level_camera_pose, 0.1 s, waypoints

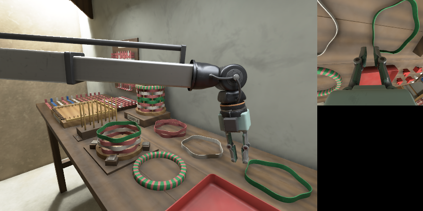R 235 272 413, 20 97 -14, 78 -25 -57, 17. Base. Camera 327, 0 28 96, 100 0 0
R559568353520597486578475443017 B500500500

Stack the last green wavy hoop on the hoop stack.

R562569352521597485579474444017
